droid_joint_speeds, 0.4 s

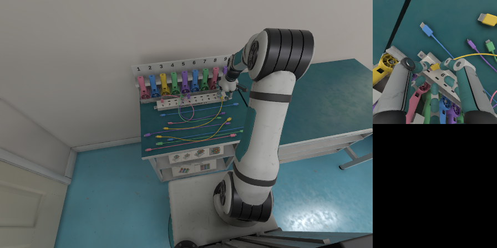R joints 17 32 100 3 35 -100, 646 -168 86, 24 -4 -97, 16 99 0, 45, tips 0 -31 147, 29 -9 146, 18 24 146, -18 24 147, -29 -9 147. Torso joints 622. Base. Head -10 56. Camera 13 174 756, 55 -10 -83, -17 -99 0

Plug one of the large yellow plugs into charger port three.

[0.00, -0.15, 0.43, 0.18, -0.72, -0.29, 0.79, 0.000, 0.015, -0.004, -0.020, 0.005, -0.005, -0.012, -0.018, -0.005, 0.013, -0.016, -0.007, 0.021, 0.008, -0.007, 0.000, 0.000, 0.000, 0.000, 0.00, 0.00]
